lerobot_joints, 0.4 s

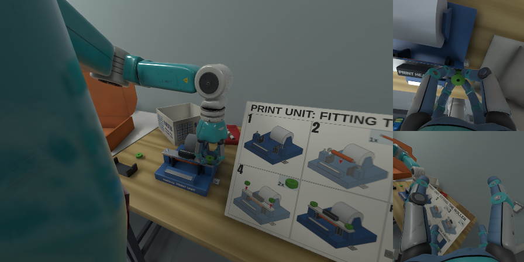R joints 25 45 0 126 -84 52 -89, 430 -167 422, 40 91 -7, 85 -40 -36, 126, tips 0 -73 123, 72 0 123, 0 72 123, -72 0 123. L joints 35 64 -52 124 -115 87 60, 341 298 87, 1 0 -100, 100 -4 1, 19, tips 0 16 121, 16 0 122, 0 -17 122, -16 0 122. Torso joints 551. Base. Head 54 27. Camera 130 74 335, 52 72 -46, 81 -59 0
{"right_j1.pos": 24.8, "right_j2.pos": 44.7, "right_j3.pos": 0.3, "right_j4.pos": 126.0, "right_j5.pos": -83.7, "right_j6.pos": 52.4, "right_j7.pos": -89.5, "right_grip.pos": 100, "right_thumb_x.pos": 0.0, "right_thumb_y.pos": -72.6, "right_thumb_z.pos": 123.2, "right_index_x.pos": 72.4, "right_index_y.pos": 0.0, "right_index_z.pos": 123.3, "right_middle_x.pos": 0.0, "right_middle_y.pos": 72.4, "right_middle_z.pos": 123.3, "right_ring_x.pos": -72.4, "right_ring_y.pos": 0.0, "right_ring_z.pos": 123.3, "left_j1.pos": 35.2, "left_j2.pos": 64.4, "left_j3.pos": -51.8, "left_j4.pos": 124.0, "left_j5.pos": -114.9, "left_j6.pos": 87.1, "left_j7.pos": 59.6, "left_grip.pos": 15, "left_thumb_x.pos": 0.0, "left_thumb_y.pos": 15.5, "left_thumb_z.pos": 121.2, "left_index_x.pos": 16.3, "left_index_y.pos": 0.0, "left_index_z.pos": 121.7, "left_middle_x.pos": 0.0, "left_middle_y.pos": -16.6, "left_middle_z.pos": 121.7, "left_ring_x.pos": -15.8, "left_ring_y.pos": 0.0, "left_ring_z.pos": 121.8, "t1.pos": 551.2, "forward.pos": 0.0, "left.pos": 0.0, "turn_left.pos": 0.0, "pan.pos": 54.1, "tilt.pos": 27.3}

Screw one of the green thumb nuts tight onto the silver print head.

{"right_j1.pos": 24.8, "right_j2.pos": 44.7, "right_j3.pos": 0.3, "right_j4.pos": 126.0, "right_j5.pos": -83.7, "right_j6.pos": 52.3, "right_j7.pos": -89.5, "right_grip.pos": 100, "right_thumb_x.pos": 0.0, "right_thumb_y.pos": -72.5, "right_thumb_z.pos": 123.2, "right_index_x.pos": 72.3, "right_index_y.pos": 0.0, "right_index_z.pos": 123.3, "right_middle_x.pos": 0.0, "right_middle_y.pos": 72.4, "right_middle_z.pos": 123.3, "right_ring_x.pos": -72.4, "right_ring_y.pos": 0.0, "right_ring_z.pos": 123.3, "left_j1.pos": 37.4, "left_j2.pos": 65.8, "left_j3.pos": -54.6, "left_j4.pos": 124.1, "left_j5.pos": -113.6, "left_j6.pos": 85.0, "left_j7.pos": 34.7, "left_grip.pos": 18, "left_thumb_x.pos": 0.0, "left_thumb_y.pos": 18.2, "left_thumb_z.pos": 121.4, "left_index_x.pos": 18.8, "left_index_y.pos": 0.0, "left_index_z.pos": 122.1, "left_middle_x.pos": 0.0, "left_middle_y.pos": -19.0, "left_middle_z.pos": 122.1, "left_ring_x.pos": -18.4, "left_ring_y.pos": 0.0, "left_ring_z.pos": 122.2, "t1.pos": 551.2, "forward.pos": 0.0, "left.pos": 0.0, "turn_left.pos": 0.0, "pan.pos": 53.9, "tilt.pos": 27.1}
